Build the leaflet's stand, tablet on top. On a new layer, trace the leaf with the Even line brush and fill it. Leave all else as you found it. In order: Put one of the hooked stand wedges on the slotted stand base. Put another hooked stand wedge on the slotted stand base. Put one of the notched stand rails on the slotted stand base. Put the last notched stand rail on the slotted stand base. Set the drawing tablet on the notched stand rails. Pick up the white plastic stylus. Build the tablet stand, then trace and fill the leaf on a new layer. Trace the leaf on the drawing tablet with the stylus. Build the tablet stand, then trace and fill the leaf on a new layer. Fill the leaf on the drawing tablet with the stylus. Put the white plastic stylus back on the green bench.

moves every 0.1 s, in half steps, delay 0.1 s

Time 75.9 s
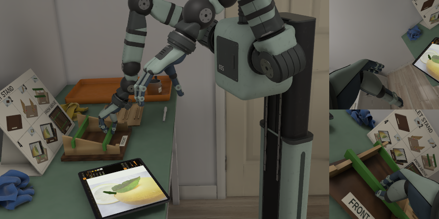C522 R436660597502600498400502502006t513528605i518546606m503547605r490546602e477544603 L492580463500600500594500535081t513510603i518411604m503411605r489410602e546512526

R502514502
R502512502
R502506502
hold
hold
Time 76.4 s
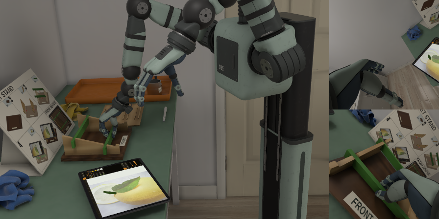C522 R436663597502600498400502502006t513528605i518546606m503547605r490546602e475547603 L492580463500600500594500535081t513510603i518411604m503411605r489410602e546512526

R502502500
R502506500
R502508500
R502508500t501512497i499493498r500499500
hold
